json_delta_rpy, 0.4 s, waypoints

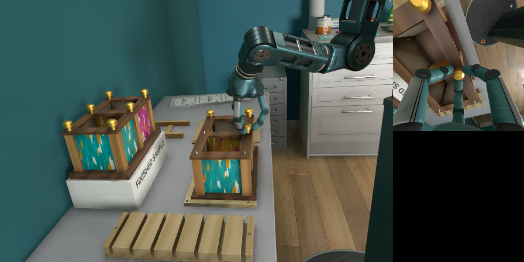R 176 329 156, 0 0 -100, -100 -7 0, 23, tips 0 -21 152, 17 10 152, -17 10 152. Base. Camera -560 735 525, 86 -30 -40, -37 -92 -11

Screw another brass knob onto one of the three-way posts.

{"arm": {"position": {"x": 0.6, "y": -1.6, "z": 0.1}, "rotation": {"roll": -0.1, "pitch": 0.3, "yaw": 50.1}, "grip": 0.09, "thumb": {"thumb_x": 0.0, "thumb_y": 7.3, "thumb_z": -3.2}, "index": {"index_x": -7.8, "index_y": -4.6, "index_z": -4.2}, "middle": {"middle_x": 7.5, "middle_y": -4.4, "middle_z": -4.2}}, "base": {"forward": 0.2, "left": 0.0, "turn_left": 0.0}}
